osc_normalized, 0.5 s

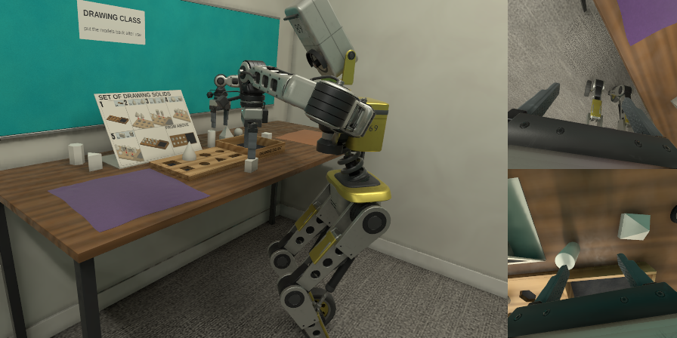R 413 -551 108, 1 0 -100, -62 -79 -1, 85. L 341 214 186, 0 0 -100, 0 -100 0, 110. Base. Camera 444 1176 437, -12 -95 -31, -99 10 5

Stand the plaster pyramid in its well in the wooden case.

[-0.225, -0.561, 0.003, -0.002, -0.008, -0.416, -0.61, 0.000, 0.000, 0.000, 0.000, 0.000, 0.000, -1.00, 0.000, 0.000, 0.000]
